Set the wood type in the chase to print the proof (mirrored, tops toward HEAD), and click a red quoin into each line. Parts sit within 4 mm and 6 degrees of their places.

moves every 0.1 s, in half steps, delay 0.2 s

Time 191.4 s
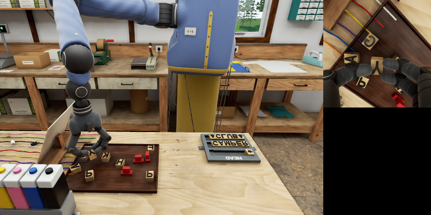C527 R434624399500600500579500561018t500479659i515519660m485519660e398489491

R585456507500510500500
R609460509502512501500
R621466511502514501500e539488462
R624472510500514500500e542490459
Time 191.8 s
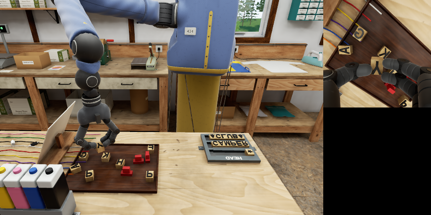C527 R446615400500600499582500557018t500479659i515519660m485519660e400485489

R624478510500514500500e543498457
R625482513501516498500e547504455
R628486512501516498500e553508452
R628490512500516500500e560510448
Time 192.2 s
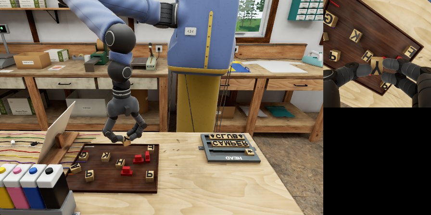C527 R471610402499600500588501547018t500479659i515519660m485519660e409482481

R628492512500518500500e562510449
R626494511500518500500e566512449
R626496511500516500500e568516450
R628500512498516499500e575516450
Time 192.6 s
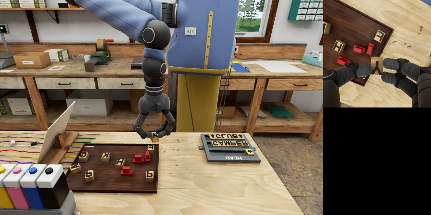C527 R499608405500600500593501536018t500479659i515519660m485519660e422483470

R628502512498516499500e583502452
R626504511496516498500e592482456
R626506511494516499500e593490459
R627508514494516499500e587512461
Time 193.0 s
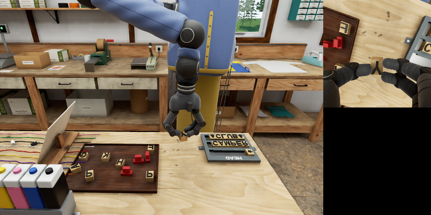C527 R526608407499600499597501524018t500479659i515519660m485519660e439484459

R627514514494516499500e584530461
R623518512492514498500e590532464
R620524513492512498500e590530469
R616528513492512498500e592534472
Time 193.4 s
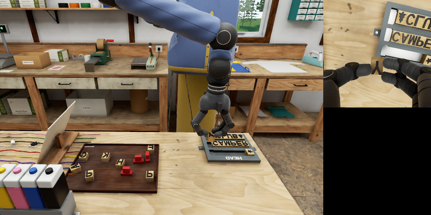C527 R553611410500600495599501512018t500479659i515519660m485519660e459485450

R599532510494510499500e585536478
R581536510495508497500e570538483
R556536505495506497500
R536534506496504498500
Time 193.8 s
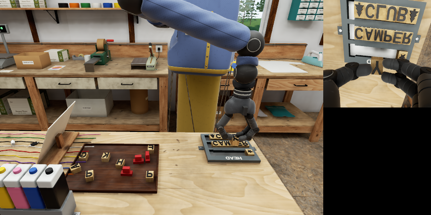C527 R577617412500600491600501503018t500479659i515519660m485519660e480491444

R519526503
R510518503
hold
hold
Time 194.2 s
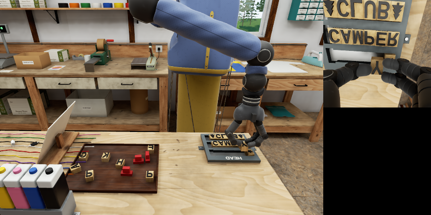C527 R586625412500599489600500499018t500479659i515519660m485519660e488497442

hold
hold
hold
R499500502
hold
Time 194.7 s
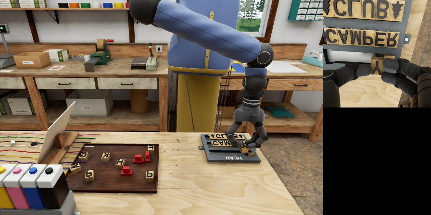C527 R586626413501599488600499499018t500479659i515519660m485519660e488498442

hold
hold
R502500501
R502504501499502502500
R502508501
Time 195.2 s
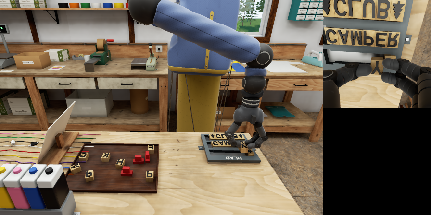C527 R586626413501599488600499499018t500479659i515519660m485519660e488498442

R503510504
R503510504
R504510502
R502506501
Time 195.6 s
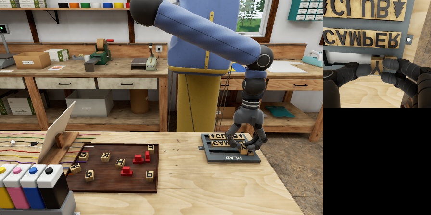C527 R586628413500599488600500498018t500479659i515519660m485519660e489499442

R501502503
R502500505
R502500505502500501500
R501500503506500501500
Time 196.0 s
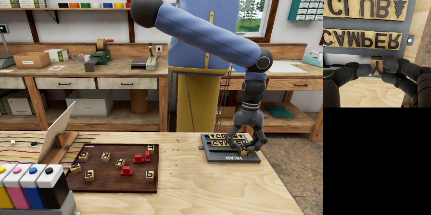C527 R586630413500599488600500498018t500479659i515519660m485519660e489501442

R503502499512500499500
R501504498514500499500
R504502497513500500500
R505500498509500500500
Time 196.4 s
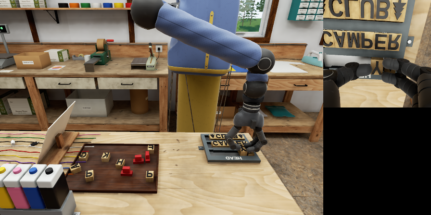C527 R586631413500600494600500499018t500479659i515519660m485519660e489502442

R507500499504500500500
R507500499
R508500502
hold
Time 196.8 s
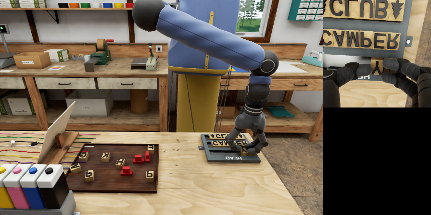C527 R586631412500600500600500499018t500479659i515519660m485519660e491503442

Rt500504498i500497499m500496498
Rt500501500i500499500m500499500
Rt500499500i500501500m500501500
Rt500498500i500503500m500503500
Rt500497500i500504500m500504500
R502498501
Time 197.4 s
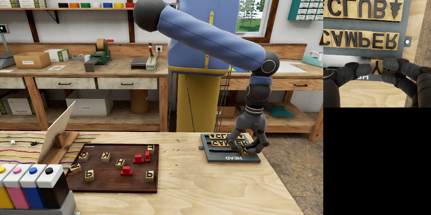C527 R587631412500600500600500499019t500478659i515519660m485519660e492504442

Ri500501500
Rt500500499
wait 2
R497486501500494500500t500499500i500502500m500501500
R490472497500486500500t500496500i500504500m500504500e495474502
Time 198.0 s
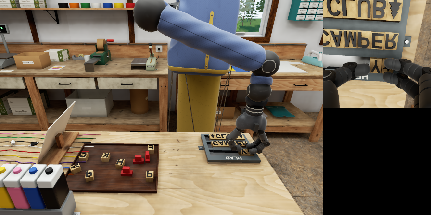C527 R587631412500600500600500499025t500475659i515523660m485523660e492504442

R473460492500476500500
R451454485500466500500
R422456476502460501500
R399458468502454501500
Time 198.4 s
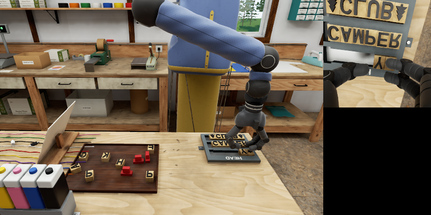C527 R584627411500600500600500509031t500473659i515526660m485526660e489498442

R387466464501450498500e420450523
R384472462501448498500e422450526
R383478464502444501500
R384484462500442500500
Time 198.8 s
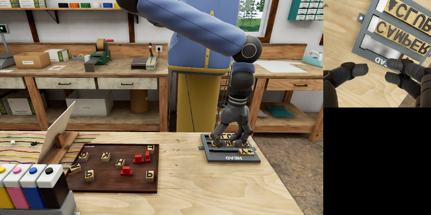C527 R564618405500600500591500541033t500472659i515526660m485527661e474487446

R384490462500442500500
R382496461500442500500e446472525
R382502461500444500500e454476523
R384506462499446502500e459482521
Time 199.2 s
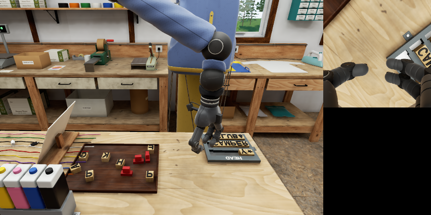C527 R538615396500600500566500575033t500472659i515526660m485527660e458479452

R386510463499450502500e453502520
R393516467500452500500e449528515
R402522470500458500500e452538513
R422526476499464502500e461544509
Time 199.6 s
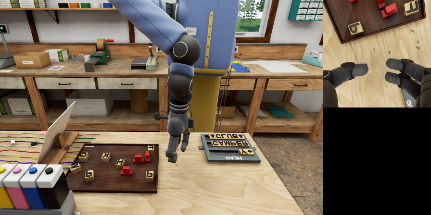C527 R513617388500600500531500595033t500472659i515526660m485527660e448475457

R443526483499474502500e472540505
R461524488499484502500
R479520493499492502500e495528497
R494512499e492532498
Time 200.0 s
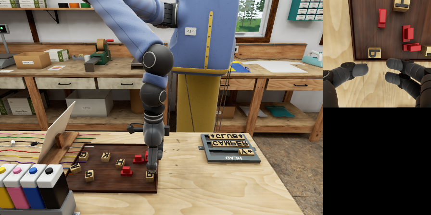C527 R495623382501600501504499600033t500472659i515526660m485527660e439482460

R499506502e496520498
Re502512496
hold
hold
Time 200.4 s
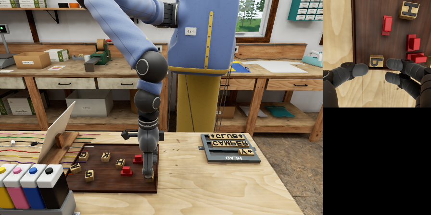C527 R491626381500600501501499600033t500472659i515526660m485527660e437486460

hold
hold
hold
R504496502
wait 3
R502508501
R502518501498498499500
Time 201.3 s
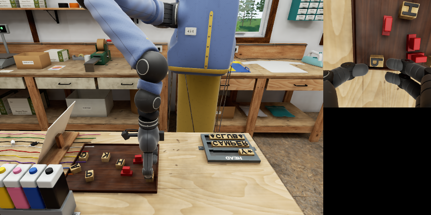C527 R492626381500600500501500600033t500472659i515526660m485527660e437486460

R504522502
R504522502
R502518501
R501514503
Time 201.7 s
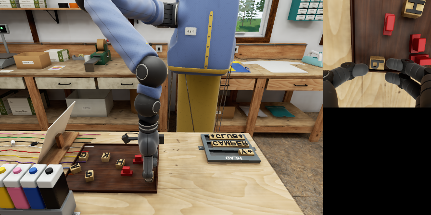C527 R492629381500600500500500600033t500472659i515526660m485527660e437489459

R501508503
hold
R502500501
Rt500507500i500495500m500495500
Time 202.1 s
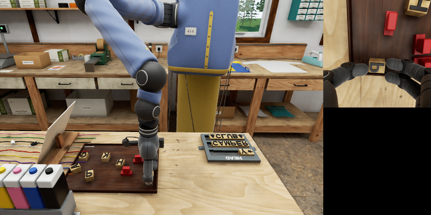C527 R492633381500600500500500600033t500472659i515526660m485527660e437491459

R504498502
Rt500506500i500495500m500494500
Rt500500499i500499499m500499499
Rt500502497i500497498m500497498
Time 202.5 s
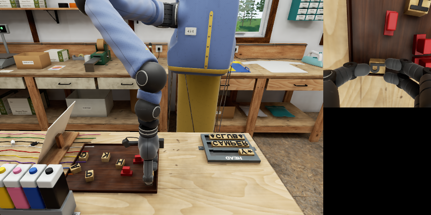C527 R492634381500600500500500600026t500475660i515524661m485524661e437492459

Rt500505496i500496497m500496497
R502496501t500506497i500495498m500496498
R502492501t500507497m500495498
R502486501
R502476501
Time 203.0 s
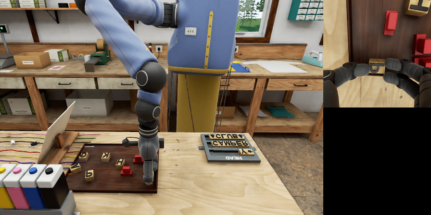C527 R492634381500600500500500600026t500475659i515523660m485523660e437492459

R502468501
R502460501
R504462502e507480499
R504474502
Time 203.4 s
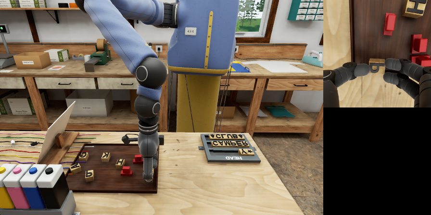C527 R492630381500600500500500600026t500475659i515523660m485523660e436489460

hold
hold
hold
hold
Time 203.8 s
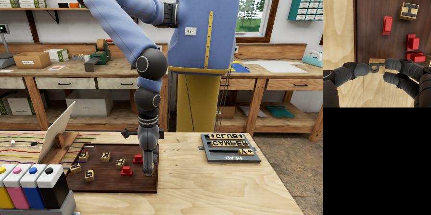C527 R492624381500600499500501600026t500475659i515523660m485523660e436485460

R509486505
R519474508
R540468515
R565468523
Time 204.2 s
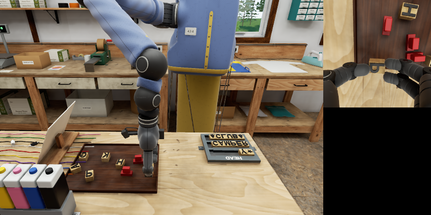C527 R492624381500600500500500600026t500475659i515523660m485523660e436485460

R591468533
R611470539
R622478543497500501500e551490477
R623486546e556494476
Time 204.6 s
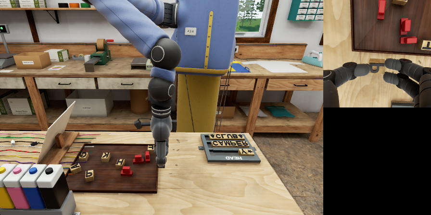C527 R505618386500600499500501600026t500475659i515523660m485523660e440481459

R625492547496500500500e557504474
R626496548494502499500e560510473
R625502547494502499500e567512473
R625506547494500499500
